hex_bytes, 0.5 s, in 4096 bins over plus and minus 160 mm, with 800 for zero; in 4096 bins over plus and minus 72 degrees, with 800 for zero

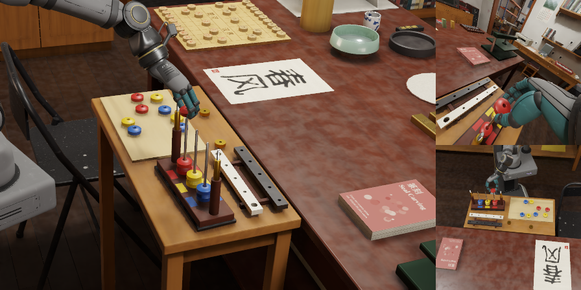R -19 751 1347, 27 95 19, 58 0 -82, 30, tips 13 18 105, 20 61 105, 5 60 106. Base. Camera 944, 3 53 85, 100 -6 0

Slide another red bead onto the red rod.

77A7F7985800800800D917FC8777E57F77C97EC8007BD7E9800800800
